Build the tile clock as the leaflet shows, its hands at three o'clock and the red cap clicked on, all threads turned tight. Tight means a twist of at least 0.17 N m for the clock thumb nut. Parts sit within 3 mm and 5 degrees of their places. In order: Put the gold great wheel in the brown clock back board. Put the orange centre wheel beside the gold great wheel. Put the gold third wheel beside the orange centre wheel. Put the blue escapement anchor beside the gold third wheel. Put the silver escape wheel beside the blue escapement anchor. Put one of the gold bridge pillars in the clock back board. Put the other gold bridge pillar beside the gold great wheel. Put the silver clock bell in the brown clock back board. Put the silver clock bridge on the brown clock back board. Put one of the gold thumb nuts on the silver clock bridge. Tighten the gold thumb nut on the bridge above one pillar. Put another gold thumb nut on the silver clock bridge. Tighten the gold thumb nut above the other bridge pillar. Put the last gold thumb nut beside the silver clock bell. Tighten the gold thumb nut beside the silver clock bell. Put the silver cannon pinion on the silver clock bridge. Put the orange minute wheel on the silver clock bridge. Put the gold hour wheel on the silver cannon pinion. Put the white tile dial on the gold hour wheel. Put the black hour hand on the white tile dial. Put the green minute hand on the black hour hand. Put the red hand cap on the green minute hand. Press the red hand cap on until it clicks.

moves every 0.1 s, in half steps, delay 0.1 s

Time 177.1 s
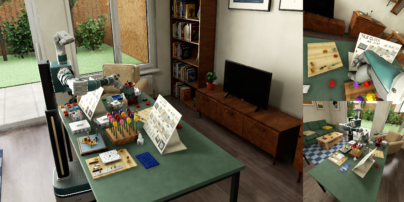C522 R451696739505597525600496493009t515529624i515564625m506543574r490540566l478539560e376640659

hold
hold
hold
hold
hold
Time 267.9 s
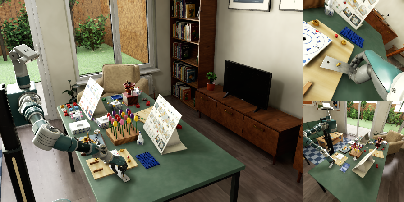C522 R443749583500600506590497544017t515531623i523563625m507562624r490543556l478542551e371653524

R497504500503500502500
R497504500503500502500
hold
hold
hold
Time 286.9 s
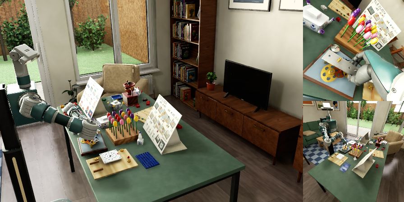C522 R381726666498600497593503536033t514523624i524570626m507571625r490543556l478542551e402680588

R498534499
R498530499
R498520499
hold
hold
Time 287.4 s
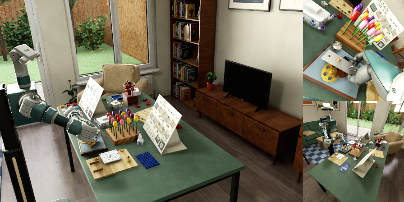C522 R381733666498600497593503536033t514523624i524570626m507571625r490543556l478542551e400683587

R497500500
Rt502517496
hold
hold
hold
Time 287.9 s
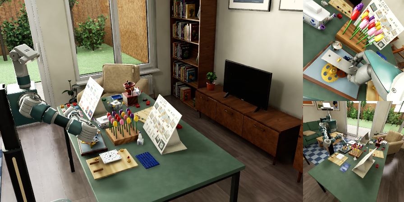C522 R381733666498600497593503536033t515523624i524570626m507571625r490543556l478542551e400683587

hold
R497500500498502499500
R497502500498504499500
R497504500500506500500e502498504
R497506500500506500500
R497508500
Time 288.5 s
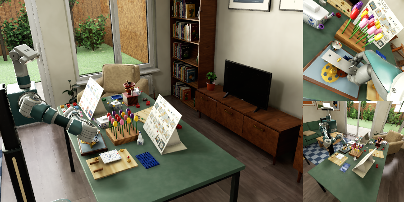C522 R381733666498600496594503533033t515523624i524570626m507571625r490543556l478542551e400683588

R497510500
hold
R498502499
hold
hold
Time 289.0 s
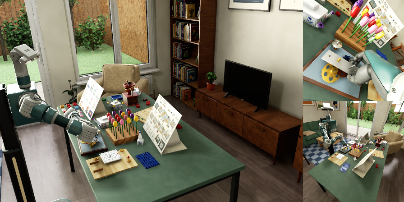C522 R381735666498600496595503532033t515523624i524570626m507571625r490543556l478542551e400684588

R497506500
R497514500
R498516499
R498516499
hold
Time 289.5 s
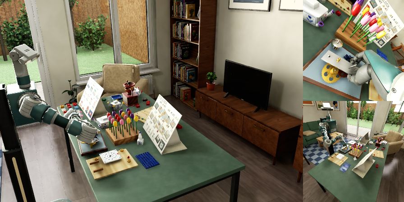C522 R381737666499600496595503532033t515523624i524570626m507571625r490543556l478542551e399685588

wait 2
R497500500t501509498i499495499m499496499
Rt500499500i500499500m500499500
Ri500501500m500501500
Rt500499500i500502500m500502500
Rt500499500i500502500m500502500
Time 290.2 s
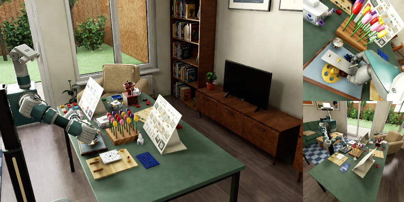C522 R381738666499600496595503532036t515521624i524572626m507572625r490543556l478542551e399685588

Rt500498500i500503500m500503500
Rt500496500i500503500m500503500
Rt500497500i500504500m500501500r500499502l500499501
Ri500502499m500501500r500498506l500498505
Rr500499504l500499504
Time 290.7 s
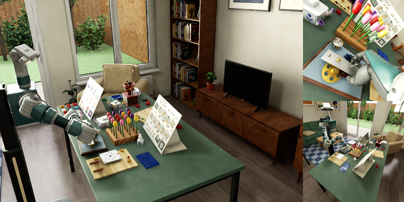C522 R381738666499600496595503532044t515517624i524577626m507576625r490542557l478541551e399685588

Rr500497504l501499506
Rm499500500r500498504
Rl501499504
Rr500500502l500500502
Rr500500502
R497494500
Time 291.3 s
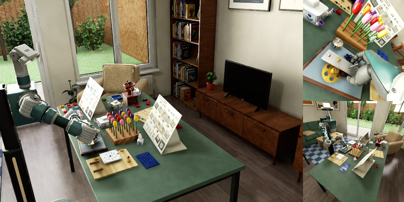C522 R381738666499600496595503532045t515517624i524577625m506576625r490539564l479539559e399685588

R497482500r500501501
R497462500
R498438499e514472505
R503416500500498500500t500505500i500495500m500495500e518460505
R507400497500496500500e522450500
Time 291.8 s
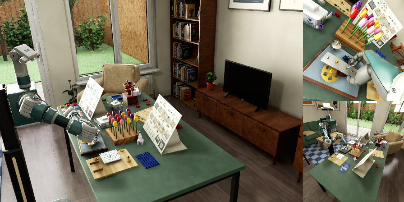C522 R381731666499600496595503532045t515517624i524577625m506576625r490540566l478539560e400683588

R518412488500486500500t500505500m500495500
R534446475500472500500t500504500i500496500m500497500
R550480464500464500500t500504499i499498500
R553494462501462498500t500501500i500499500
R554498464503462500500t500503500i500499500m500498500
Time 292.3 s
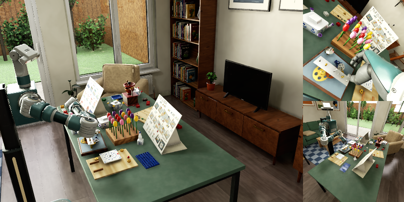C522 R388714661499600496588503548031t515524624i524570625m506570625r490540566l478539560e404670576

R553500466503462500500t501509498i500496499m500495498r500500498l501500498
R554500464501462498500t500501500i500499500m500499500r500500501l501500500
R553500462501460498500t499497501m500502501r500500501
R553500462502460501500t499495501l500500501
R552500463502462501500
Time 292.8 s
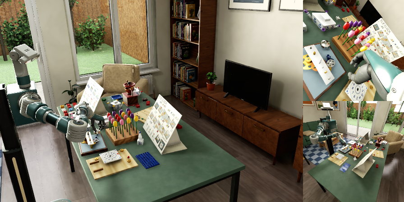C522 R403714651500600497566502575026t515527624i524568625m506568625r490540566l479539559e396661552

R554500464501462498500
R554500464501462498500
R555498463501462498500
R555498463501462498500
R555498463501462498500
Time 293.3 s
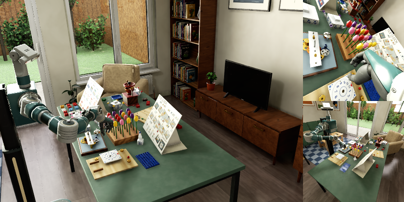C522 R417714641501600498537502593029t515525624i524569625m506569626r490540566l479539560e390655541

R554500464500460500500
R554500464500460500500
R554500464500460500500e511498512
R552500463500460500500
R551498465500460500500
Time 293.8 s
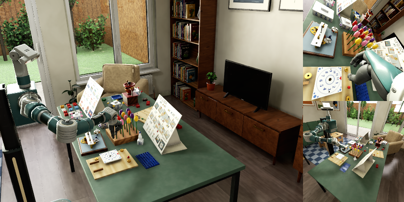C522 R432714631501600499503501600029t515525624i524569625m506569626r490540566l479539560e390654541

R551500465500462500500
R554500464500462500500
R553504462500460500500
R552508463500460500500
R548530465500462500500
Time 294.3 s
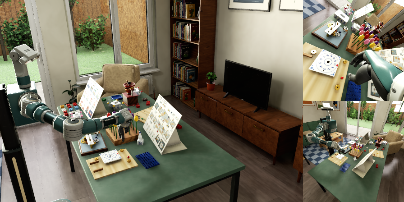C522 R447714622500600500468500595029t515525624i524569625m506569626r490540566l479539560e395657549

R546558469500466500500
R535580474498474499500
R521584483498484499500
R506570492498492499500e511526544
R500546497
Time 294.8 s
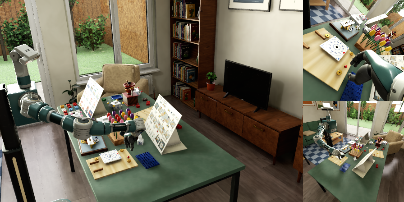C522 R457729615499600501444499583029t515525624i524569625m506569626r490540566l479539560e402664565

R498522499
R497510500
hold
hold
hold
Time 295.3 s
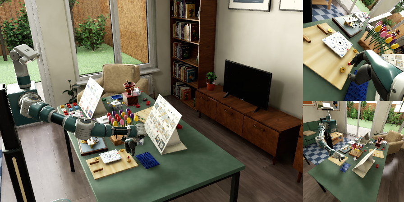C522 R458736614500600500443500582029t515525624i524569625m506569626r490540566l479539560e402667568

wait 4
R496504499
R492514497
R487530494
R484542491
R484542491
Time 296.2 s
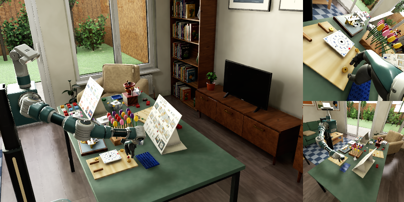C522 R457741613500600500444500583029t515525624i524569625m506569626r490540566l479539560e402668568

R486534493
R489522495
R492514497
hold
hold
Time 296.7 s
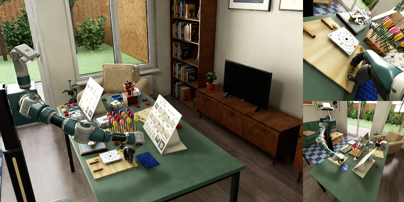C522 R455748612500600500444500583029t515525624i524569625m506569626r490540566l479539560e400672567

R496498502
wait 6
Rt500505500i500496500m500494499
hold
Rt500505500i500496500m500495500
Rt500504500i500496500m500496500
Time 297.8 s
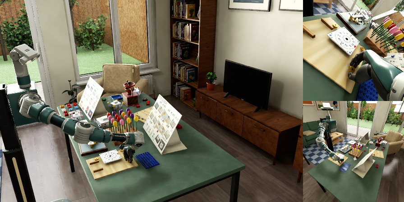C522 R455748612500600500444500583021t515529624i524565625m506564625r490540566l479539560e400672568

Rt500504500i500496500m500496500
Rt500499500i500496500m501500500
R497498500t500501500i499500500m500499500
Rt500507498i499499499m500497499r500500499l500500499
Rt501512497i499497499m500495498r500500497l500500497
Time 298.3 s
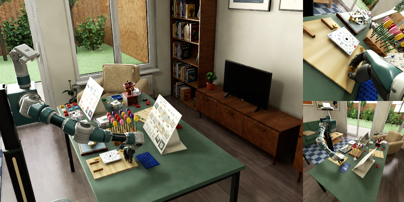C522 R455748612500600500444500583018t515529625i524562625m506562625r490540566l479539560e400672568

Rt501509497i500497499m500496498
Rt501508498i500496499r500500497l501500497
Rr500500497
Rt500508498m500495498r500500497l501501498
Rr500500497l500501498
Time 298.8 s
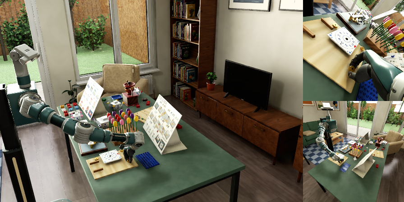C522 R455748612500600500444500583016t516531624i524562625m506562625r490540561l479539556e400672568

Rr500500497l500500498
Rt500509498l500500498
R497496500i499496499m499495498r500501498l500501498
R497486500
R497472500t501510497r499501499l500501499
R494448501501498498500r499501499l500501499
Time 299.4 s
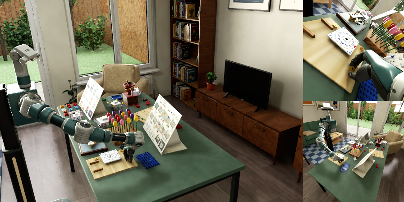C522 R455747612500600500444500583016t515531624i524562625m506562625r491541558l479541552e400672567

R491426506500494500500e502462477
R483412510500484500500i499495498m500494498r500501499
R471414517500474500500r500502499
R464440521500468500500t500510497
R460470523500464500500t500511497
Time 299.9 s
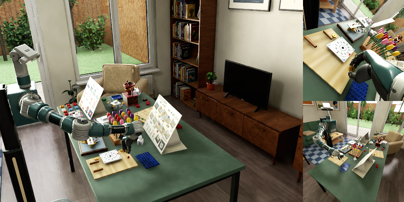C522 R452730613500600500435500576016t515531624i523562625m506562625r490542556l478542551e400663561

R458492525500462500500
R457498524500460500500
R458498522499460502500
R458498522499462502500
R458498525500462500500e506496516
